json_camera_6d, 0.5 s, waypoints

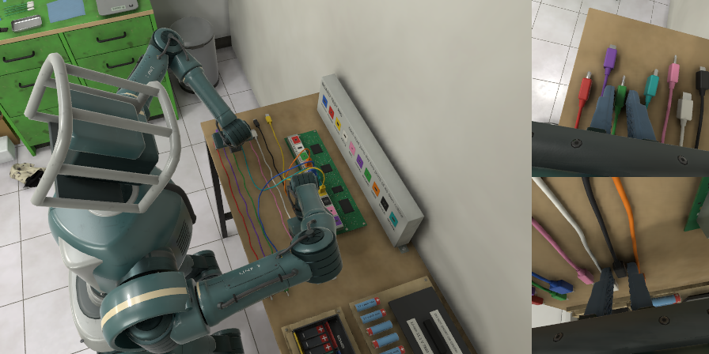R 134 210 1184, 19 91 37, 94 -27 19, 19. L -117 -115 1406, -19 2 98, 94 -27 19, 17. Base. Camera 1112, 0 -57 -82
{"right": {"position": [0.134, 0.210, 1.184], "rotation": [-0.271, -0.317, 0.909, 0.944, -0.271, 0.187], "gripper": 0.019}, "left": {"position": [-0.117, -0.115, 1.406], "rotation": [-0.268, -0.963, -0.035, 0.945, -0.270, 0.186], "gripper": 0.017}, "base": [0.000, 0.000, 0.000]}

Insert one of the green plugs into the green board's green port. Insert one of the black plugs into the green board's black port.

{"right": {"position": [0.134, 0.210, 1.184], "rotation": [-0.272, -0.317, 0.909, 0.944, -0.272, 0.187], "gripper": 0.000}, "left": {"position": [-0.117, -0.116, 1.406], "rotation": [-0.269, -0.962, -0.035, 0.945, -0.271, 0.186], "gripper": 0.000}, "base": [0.000, 0.000, 0.000]}
